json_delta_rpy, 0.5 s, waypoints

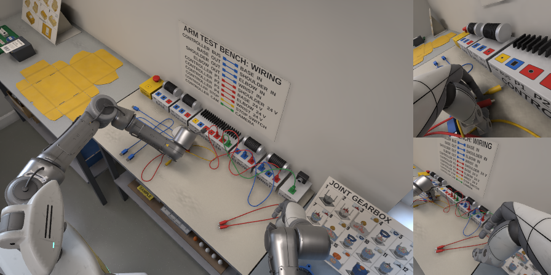R 563 -330 1123, -12 32 -94, 93 37 0, 12, tips 15 31 134, 17 71 135, 7 47 80, -11 43 71. L 752 253 808, 22 -5 -97, -25 -97 -1, 10, tips 17 -32 122, 18 -70 124, 7 -47 81, -11 -44 72. Base. Camera 132 -455 2058, 44 42 -79, 69 -73 0

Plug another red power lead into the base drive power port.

{"right": {"position": {"x": 0.2, "y": -0.2, "z": -0.1}, "rotation": {"roll": -0.1, "pitch": 0.0, "yaw": 0.0}, "thumb": {"thumb_x": -0.2, "thumb_y": -1.2, "thumb_z": 0.2}, "index": {"index_x": -0.6, "index_y": 1.4, "index_z": 0.0}, "middle": {"middle_x": -0.1, "middle_y": -0.2, "middle_z": -0.1}, "ring": {"ring_x": 0.0, "ring_y": -0.7, "ring_z": -0.4}}, "left": {"position": {"x": 0.0, "y": 0.0, "z": -0.1}, "grip": 0.00, "thumb": {"thumb_x": 1.6, "thumb_y": -8.8, "thumb_z": 0.1}, "index": {"index_x": 0.9, "index_y": 8.8, "index_z": -0.1}, "middle": {"middle_x": 0.2, "middle_y": -0.1, "middle_z": -0.2}, "ring": {"ring_x": 0.7, "ring_y": 0.0, "ring_z": -0.5}}, "base": {"forward": -0.2, "left": -0.2, "turn_left": 0.0}}
